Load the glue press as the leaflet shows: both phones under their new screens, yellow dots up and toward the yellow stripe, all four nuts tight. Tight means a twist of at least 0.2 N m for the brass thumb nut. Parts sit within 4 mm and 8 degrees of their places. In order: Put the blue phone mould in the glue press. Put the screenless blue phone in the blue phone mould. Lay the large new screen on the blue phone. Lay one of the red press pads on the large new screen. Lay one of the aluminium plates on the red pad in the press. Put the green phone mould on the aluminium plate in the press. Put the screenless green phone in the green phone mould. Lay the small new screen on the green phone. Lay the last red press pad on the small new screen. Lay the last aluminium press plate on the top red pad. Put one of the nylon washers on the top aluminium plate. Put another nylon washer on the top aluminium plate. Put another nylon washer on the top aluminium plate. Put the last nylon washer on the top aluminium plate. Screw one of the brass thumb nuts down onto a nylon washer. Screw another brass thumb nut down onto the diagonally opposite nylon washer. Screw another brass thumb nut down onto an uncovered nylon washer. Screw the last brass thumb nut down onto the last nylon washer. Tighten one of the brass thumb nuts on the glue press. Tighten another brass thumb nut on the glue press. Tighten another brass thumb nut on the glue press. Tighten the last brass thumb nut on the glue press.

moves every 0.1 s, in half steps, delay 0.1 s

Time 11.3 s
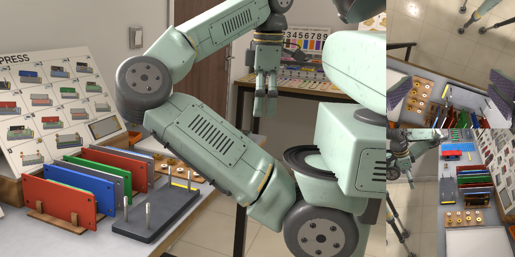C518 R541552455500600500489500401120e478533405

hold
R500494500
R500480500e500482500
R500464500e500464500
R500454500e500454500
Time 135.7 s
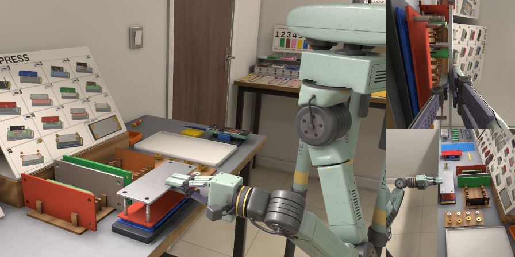C518 R493592436411500546500400500005e607648446

hold
hold
R500500500
R500502500
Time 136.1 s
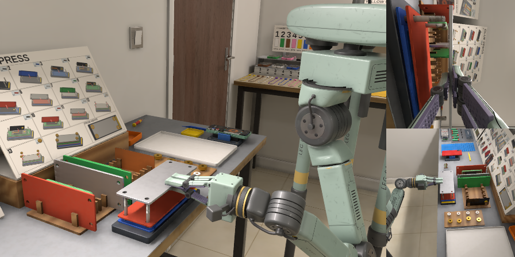C518 R493592436411500546500400500005e607648447

R500504500
R502508501
R502510501
R500510500500500500500
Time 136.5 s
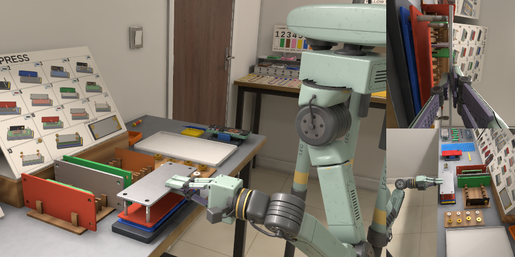C518 R493593436411500546500400500005e607648448

R498512499496500494500
R498514499492500491500
R500498500499500502500
hold
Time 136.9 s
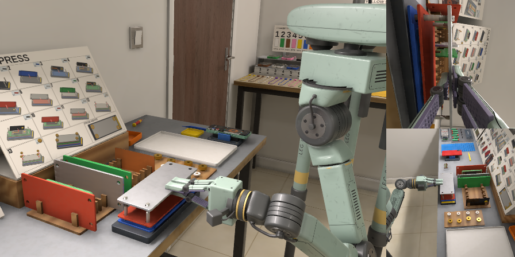C518 R493594436411502546497400498005e607648447

hold
hold
hold
hold
R500500500498500499500
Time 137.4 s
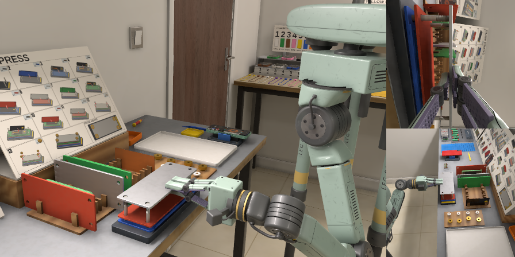C518 R493594436411500546499400498005e607649449

R500500500497500497500
R500502500494502494500
R500502500494502494500
R500506500496500494500
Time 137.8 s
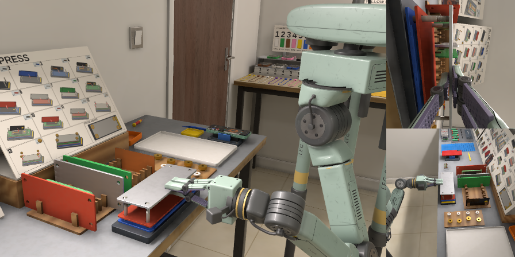C518 R493594436411503546497400501005e608647446

R500510500497502495500
R500514500497502495500
R500516500
R500516500499502497500
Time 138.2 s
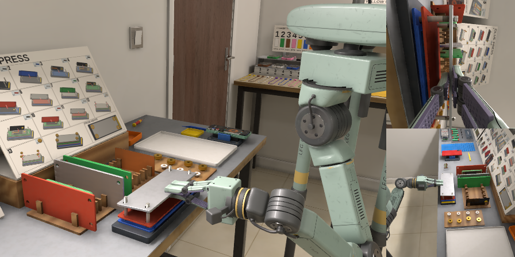C518 R493597436411509546492400504005e609646444

R500516500497502497500
R500516500
R500514500495500496500
R500510500493500496500
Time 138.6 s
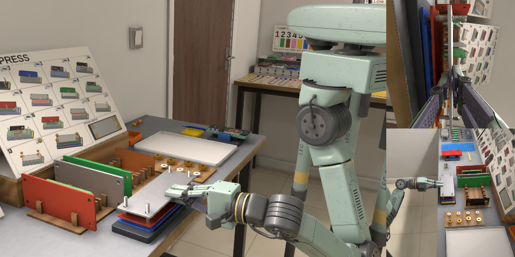C518 R493599436412508547492400502005e609647446

hold
hold
R500500500500502500500
hold
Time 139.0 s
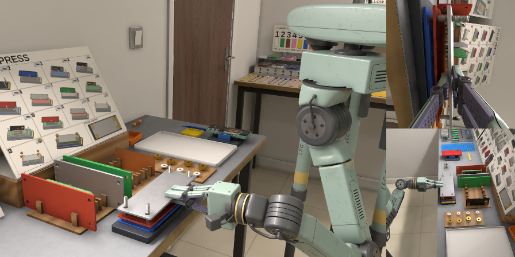C518 R493599436412509547491400502005e609647446

R500500500
hold
R500500500500502500500
hold
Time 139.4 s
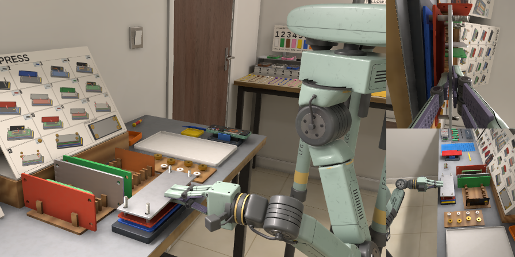C518 R493599436412508547491400500005e609647446

hold
hold
R500500500500502500500
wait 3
R500500500500500500514
R500500500500500500503
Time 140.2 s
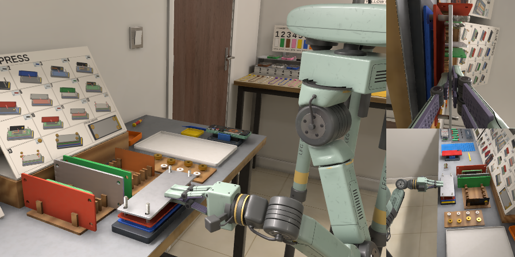C518 R493599436412508547491400499005e609647446

hold
hold
hold
hold
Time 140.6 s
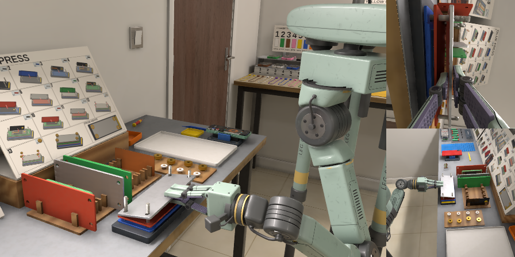C518 R493599436412508547491400499008e609647446

R500504500497498501500
R499506502493498502500
R499506502492498504500
R497504501493500502500
hold
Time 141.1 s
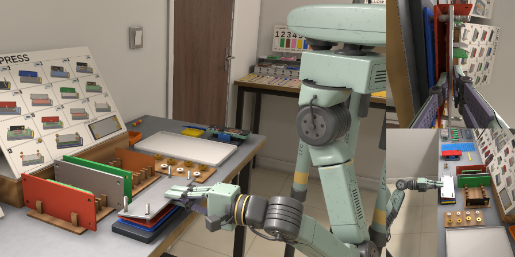C518 R493600436412508546492400503008e609648448

R501502498498500499500
R503502499499500497500
R504502499
R504502501499500497500
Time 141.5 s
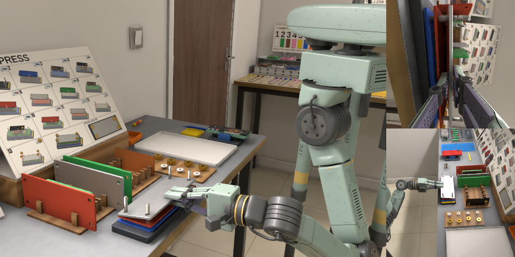C518 R492600436412510546492400505008e609647447

R501504503499500497500
R501502503499500497500
R500502500499500497500
hold
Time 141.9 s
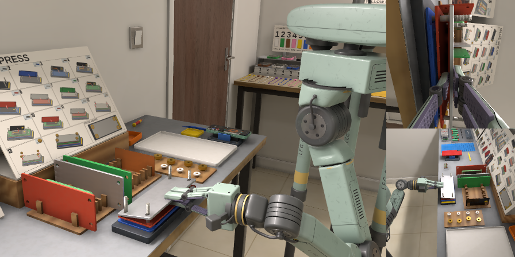C518 R493601436412511546490401505007e609647446

hold
R508500496
R515496492
R529494484
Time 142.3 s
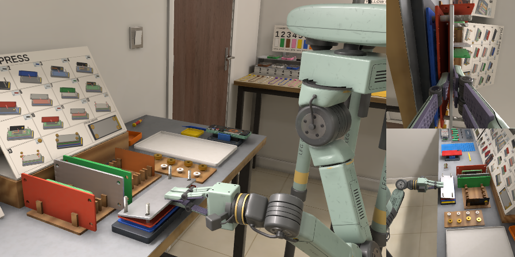C518 R493601436412512546490401506007e610647446

R539492479
R549492474
R539494479
R513500494
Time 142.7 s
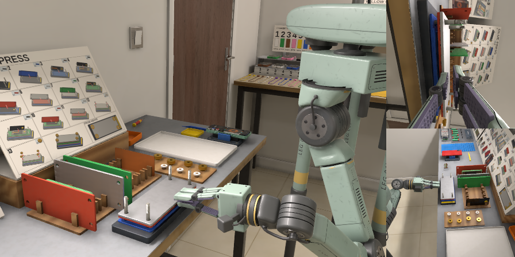C518 R500599433412512545490401506008e613646447

R503500499
hold
hold
R499494502492508499510
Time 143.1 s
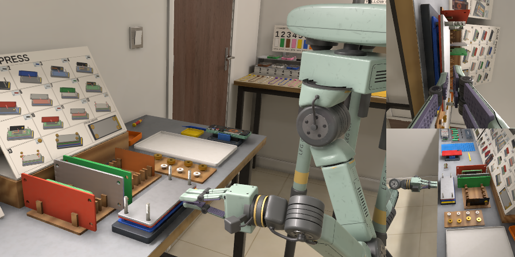C518 R501599432412512546490401506008e614646447

R499484502482516498500
R497472501472526495500
R495466503466534495500
R492462506461538495500
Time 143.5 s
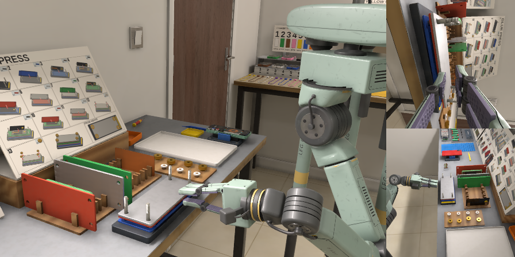C518 R501596432417520553489402518018e615639434

R487462508460536495500
R477466511458534492500
R468472514460534488500
R463474517458534486500
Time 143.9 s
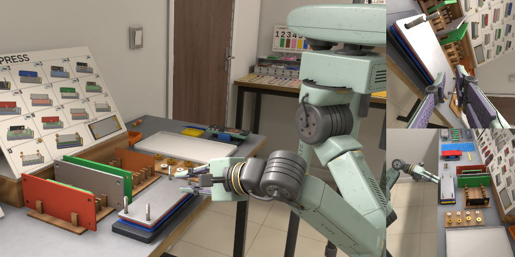C518 R499589433433538564492411545018e609618410

R463476517458532488500
R463476517456530487500
R463476517456530487500
R456480519456532487500
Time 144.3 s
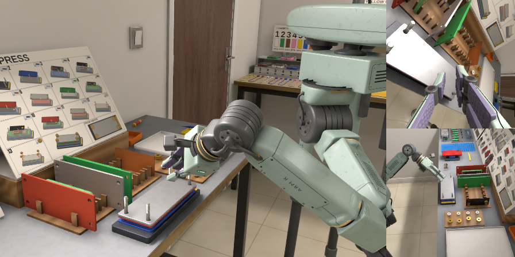C518 R490583437456566561500432574018e592593395

R451488519458532486500
R444496523456532485500
R439500524456532487500
R439500526458530488500
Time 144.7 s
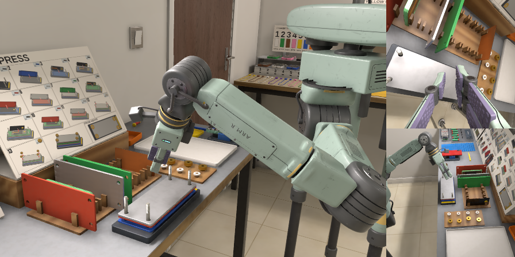C518 R480580441477587544514458590018e570571392

R439500526456530487500e399406542
R439502526456532487500e408390553
R439500526458530488500e419392564
R434500526465526490500e417420569
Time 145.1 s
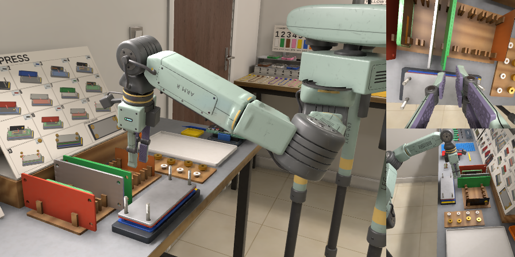C518 R469580446492597522531481593018e549551401

R431502529475518494500
R426506532486508497500
R427508534496502501500
R437508529
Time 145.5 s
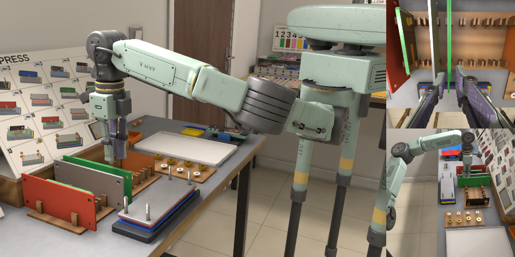C518 R453580453501600500545499589018e532539415

R457506521
R477504511
hold
hold
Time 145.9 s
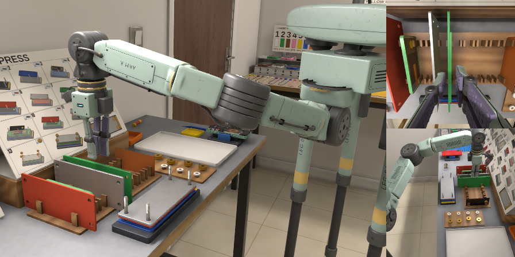C518 R443581458501600500546500589018e523540423

hold
R498508499
R498518499
R498530499
